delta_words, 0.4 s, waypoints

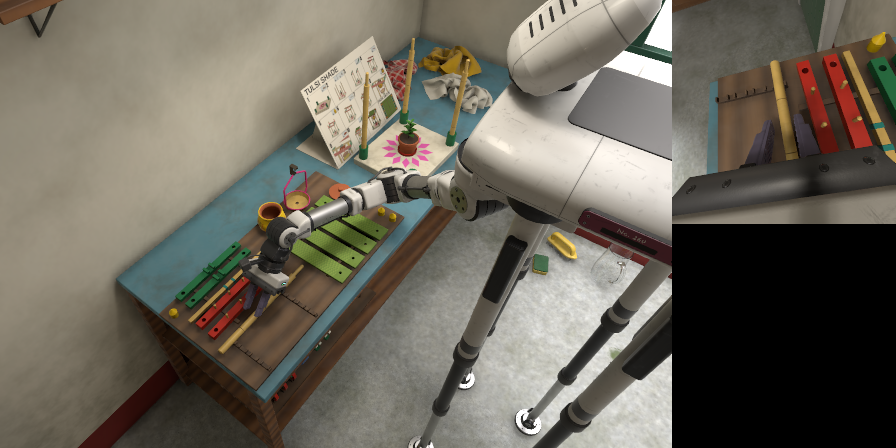R -226 1125 665, -38 77 -52, -80 1 60, 28. Base. Camera 1189, -1 76 65, 100 1 0

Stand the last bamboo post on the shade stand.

R down 34 away 1 tipaway 0 B500500500
